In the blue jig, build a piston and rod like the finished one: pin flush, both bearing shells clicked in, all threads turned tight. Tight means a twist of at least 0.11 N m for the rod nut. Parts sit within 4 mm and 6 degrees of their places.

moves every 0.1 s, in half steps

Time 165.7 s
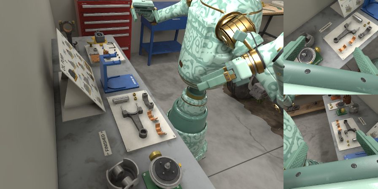C539 R514572481527539412405495469110e529595578 L552579360423563512541533585110e641598368

hold
Le512490501
Le529472504
Le540460506
R502498501 Le539456508
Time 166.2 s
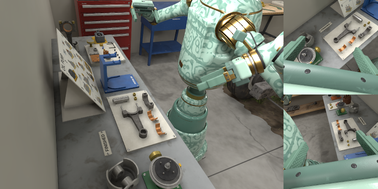C539 R513572481527539412405495469110e529595578 L552579360423563512541533585110e646593369

Le540452509
L500498500499500502500e539454511
L493494493497498510500e521484512
L484488481493494520500
L478484472492492529500
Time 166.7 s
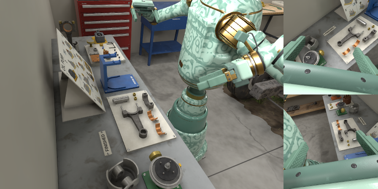C539 R514572481527539412405495469110e529595578 L550578357417556508535540585110e652586371

L476482468491490533500
L477480466491490536500
L477480466492488539500
L477478466495488538500
L480478466496488536500
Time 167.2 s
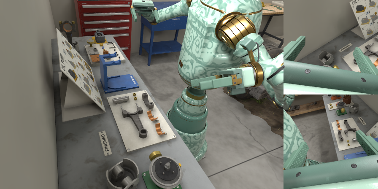C539 R514572481527539412405495469110e529595578 L544573349404528497513552584110e647601378

L483478466496486536500
L483480468497486538500
L485480469500486537500
L486480468501486536500
L488482469501484536500
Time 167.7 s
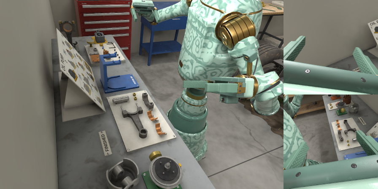C539 R513572481527539412405495469110e529595578 L539568340401495485485553584110e636616385

L488482469501484536500
L489484470504484535500
L489486470506484536500
L489488470507482535500
L491492471508482533500
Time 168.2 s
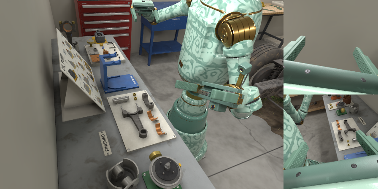C539 R513572481527539412405495469110e529595578 L536564332411465469457540581110e619628393

L491494471508482533500
L491496471511482533500
L492498474514482532500
L490502476514480532500
L489504477515480531500
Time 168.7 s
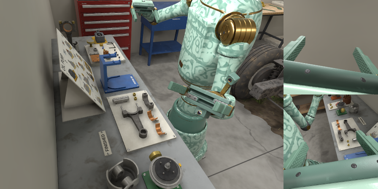C539 R513572481527539412405495469110e529595578 L533563325432446451435515574110e599634404

L489508477516482529500e413502546
L489510477519482528500e414496547
L490514480522480528500
L488516482523480526500
L486518482524482525500
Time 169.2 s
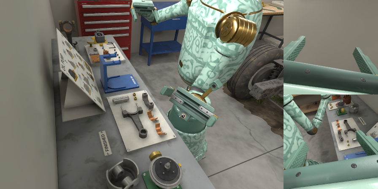C539 R513572481527539412405495469110e529595578 L530566319457442431423484561110e577633416

L486520482525482523500e458488521
L486526485526482522500e476492510
L485528487526482522500e460486521
L483530490529482521500e437474533
L479532492532484518500e430464538
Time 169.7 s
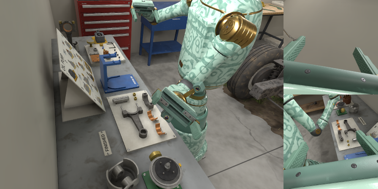C539 R513572481527539412405495469110e529595578 L525574315483457411420453538110e564628422

L477536494531484515500e430460538
L476538495532484513500e431454537
L474542498535484513500e438454532
L473542500536486511500e452460519
L472544502537488507500e464470509
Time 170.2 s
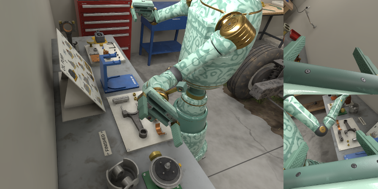C539 R513572481527539412405495469110e529595578 L518584314500485401423437510110e548618430

L469548505536488504500e470474501
L468550507538488503500e474476496
L466550510538490498500e476478492
L466552513538492495500e471472496
L466554517537494493500e465462504
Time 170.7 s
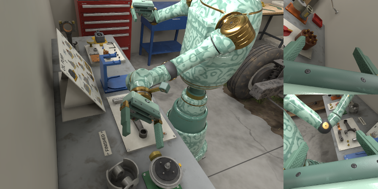C539 R513572481527539412405495469110e529595578 L509598317509519402423439481110e541611429

L463554520537496490500e464456506
L465554521538498485500
L466554523537498483500
L468554524536500481500
L468552527532502479500
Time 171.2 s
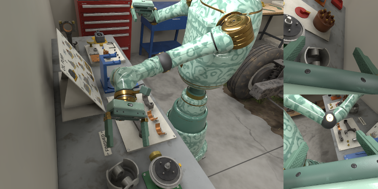C539 R513572481527539412405495469110e529595578 L500613323516548414416461463110e533600429

L473548527531504478500
L475546528530504475500
L479542529527506473500
L482540529525506472500
L487530525521506478500
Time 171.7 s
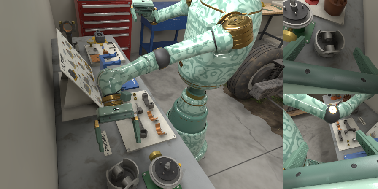C539 R513572481527539412405495469110e529595578 L494625330527562426408493461110e528593425

L492520519514504483500
L497512510509502491500
hold
L500498500
hold
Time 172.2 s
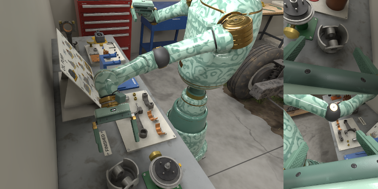C539 R513572481527539412405495469110e529595578 L493627332529565429408500462110e527592423

hold
hold
L501514488
L499528477
L502538467
L505540462
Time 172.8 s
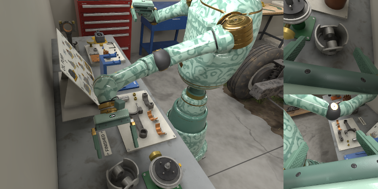C539 R513572481527539412405495469110e529595578 L493631329529564429408500462110e528593418

L511538461
L514534463500502500500
L517534463
L517532463
L513528468
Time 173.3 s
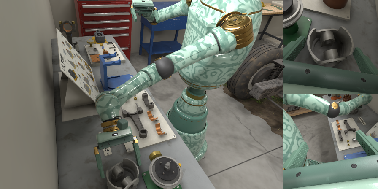C539 R513572481527539412405495469110e529595578 L497641318529564429407500462110e531596408

L510520475
L507512487
hold
hold
L502498501500500500460
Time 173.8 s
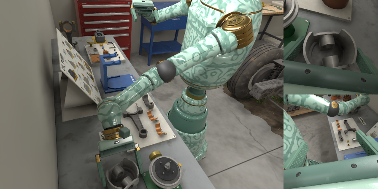C539 R513572481527539412405495469110e529595578 L498644315529564429407500462110e532597405

L500498500500500500460
L500498500500500500460
L500498500500500500490
L500498500500500500490
L500498500500500500490
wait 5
L502498501
hold
hold
L502496501
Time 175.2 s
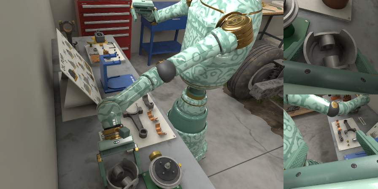C539 R513572481527539412405495469110e529595578 L498644315529564429407500462101e532597405

Le510514493
Le520524482
Le524526478
Le522524476
Le523522475
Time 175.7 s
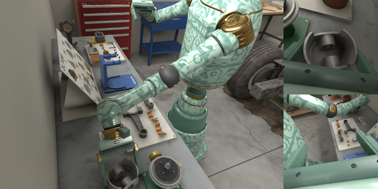C539 R513572481527539412405495469110e529595578 L498644315529565429407500462101e536602401

Le523518472
Le524516470
L504482498e516512477
L503464500e506504492
L502440501e496500505
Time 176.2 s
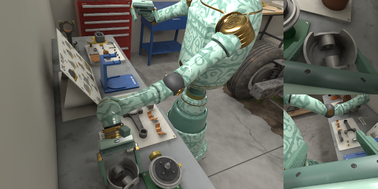C539 R513572481527539412405495469110e529595578 L498642315529565429407501463101e541606395

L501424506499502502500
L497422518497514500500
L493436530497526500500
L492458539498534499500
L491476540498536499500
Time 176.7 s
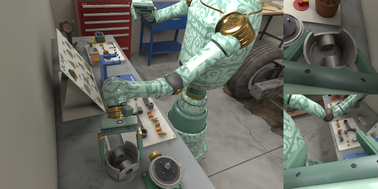C539 R513572481527539412405495469110e529595578 L497627319519565426403500475101e543611402

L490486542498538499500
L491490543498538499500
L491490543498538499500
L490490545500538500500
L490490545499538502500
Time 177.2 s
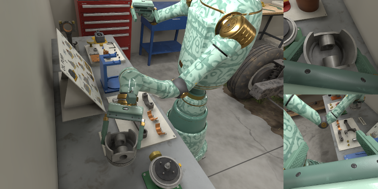C539 R513572481527539412405495469110e529595578 L494624330492565424401500511101e553621409

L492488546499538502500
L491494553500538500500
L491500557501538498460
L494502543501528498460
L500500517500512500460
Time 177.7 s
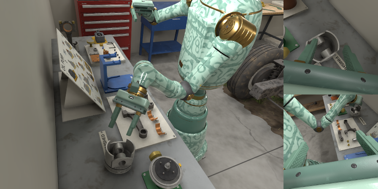C539 R513572481527539412405495469110e529595578 L491622344466564431410500544058e562627413

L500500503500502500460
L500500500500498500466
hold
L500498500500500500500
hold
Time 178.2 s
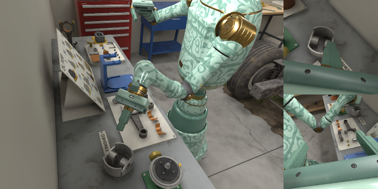C539 R513572481527539412405495469110e529595578 L491622345465564432411500546000e562627413

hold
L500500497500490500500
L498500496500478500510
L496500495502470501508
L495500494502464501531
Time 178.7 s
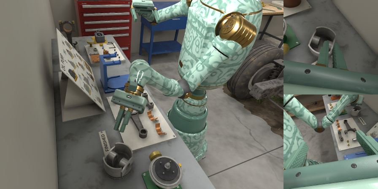C539 R513572481527539412405495469110e529595578 L491622344472564429407500537010e558625415

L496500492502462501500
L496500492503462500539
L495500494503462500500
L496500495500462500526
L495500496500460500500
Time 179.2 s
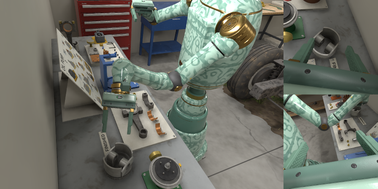C539 R513572481527539412405495469110e529595578 L489623342500566425400500499083e546616417

L495500496502460501525
L494500495502462501500
L495500496502464501500
L496500495503462500500
L495500496503464500500
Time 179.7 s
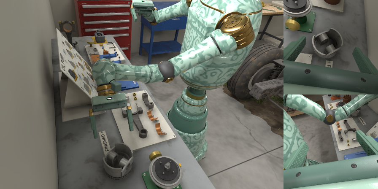C539 R513572481527539412405495469110e529595578 L488623341524566429405500468108e534602415

L494500498502470501500
L497500500502478501500
L500498500500488500500
hold
hold
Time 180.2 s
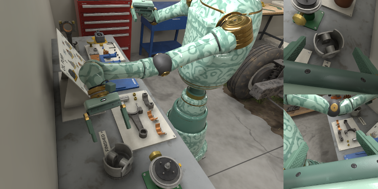C539 R513572481527539412405495469110e529595578 L487623341539567436414500448108e528593411

L500500500
hold
L501502498
L505512494
L509526487
L514538481
L514542478502498501500
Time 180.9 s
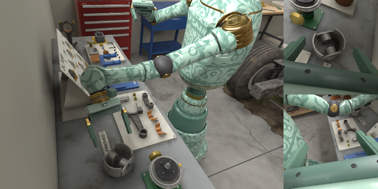C539 R513572481527539412405495469110e529595578 L488628338539567436414500448108e530595409

L514544478
L514542478
L514544481
L514542481
L512534484
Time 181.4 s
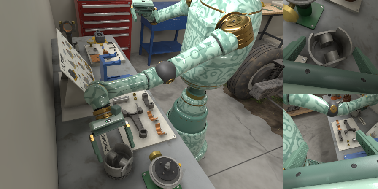C539 R513572481527539412405495469110e529595578 L491639333539567437415500448108e533598403

L507524487
L505514494
hold
hold
L500498500500500500460
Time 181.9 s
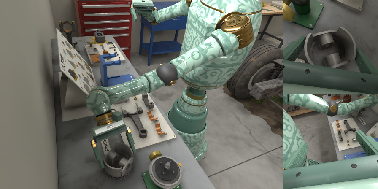C539 R513572481527539412405495469110e529595578 L493644331539567437415500448108e534599401

L500498500500500500460
L500498500500500500460
L500498500499500502490
L500498500499500502490
L500498500500500500490
hold
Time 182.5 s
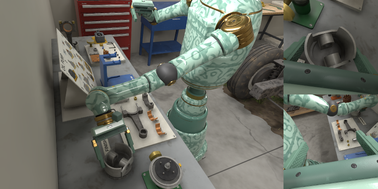C539 R513572481527539412405495469110e529595578 L493644331539567437415500448101e533599401

hold
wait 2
L502480501
L502458501
L502434501497502500500
L502420504497506500500
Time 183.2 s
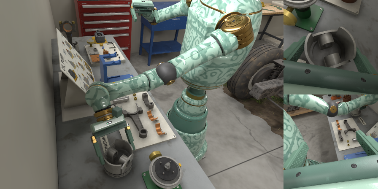C539 R513572481527539412405495469110e529595578 L493637331538568437414500448101e533599404

L503428510498518499500
L501446516498530499500
L502468521498536499500
L502482521498536499500
L500490520498538499500
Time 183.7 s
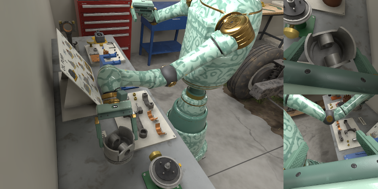C539 R513572481527539412405495469110e529595578 L493625335520568429404500473101e539609413

L502492518498538499500
L502492521499536502500
L502492521499536502500
L501492523498538499500
L501492523498538499500
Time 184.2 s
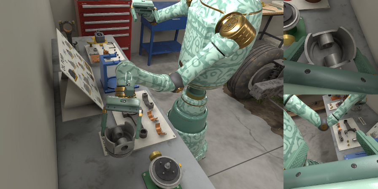C539 R513572481527539412405495469110e529595578 L492624340497568426400499504101e549619416

L500492527498536499500
L501492533500536500500
L501494540500538500500
L502494548499538502500
L503494561497536500500
